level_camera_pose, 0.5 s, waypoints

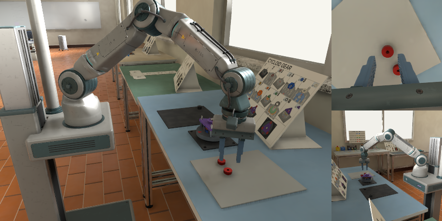R 185 377 600, 0 100 0, -97 0 25, 37. Base. Camera 441, 0 36 93, 100 1 0
R546594400500600500403500525037 B500500500

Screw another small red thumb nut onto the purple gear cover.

R546605400500600500403500525037
